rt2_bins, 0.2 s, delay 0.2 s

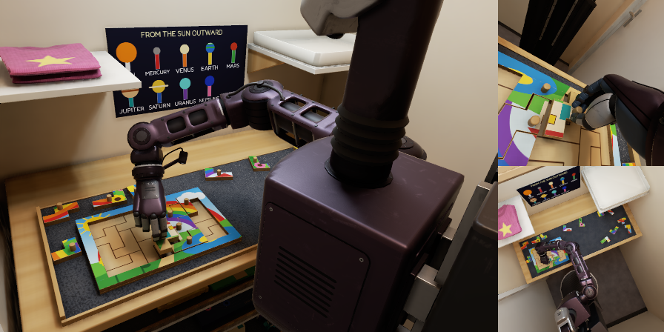R 447 -22 56, -1 0 -100, -83 56 0, 6, tips 13 30 104, 20 49 105, 5 49 105, -8 34 52, -18 34 47. Base. Camera -66 323 572, 55 -68 -49, -75 -66 7

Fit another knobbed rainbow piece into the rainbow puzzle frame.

0 128 127 124 126 128 128 255 128 128 128 128 128 128 128 128 128 128 128 128 128 128 128 128 128 128
